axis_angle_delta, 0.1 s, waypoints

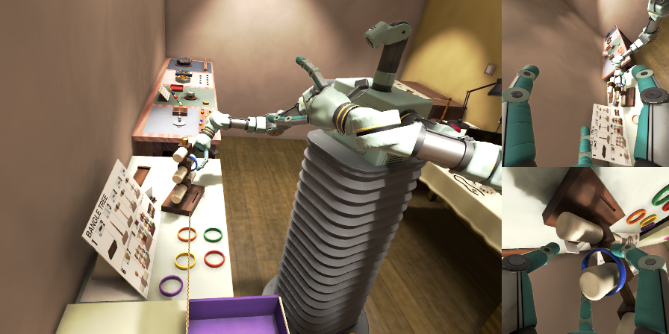R 494 -511 148, 65 36 -67, 22 75 62, 85, tips 0 -52 147, 43 26 146, -43 26 146. L 445 119 669, 1 -100 -7, -92 2 -40, 142, tips 0 82 147, 71 -41 147, -71 -41 147. Base. Camera 913 712 890, -45 -74 -49, -88 46 11

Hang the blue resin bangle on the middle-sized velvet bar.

right position: -0.1 -0.2 -0.2; gripper: 7.4; thumb: 0.0 -0.4 0.0; index: -1.7 0.1 -0.2; middle: 1.7 0.1 -0.2
left position: 0.0 0.0 0.0
base: 0.0 0.0 0.0
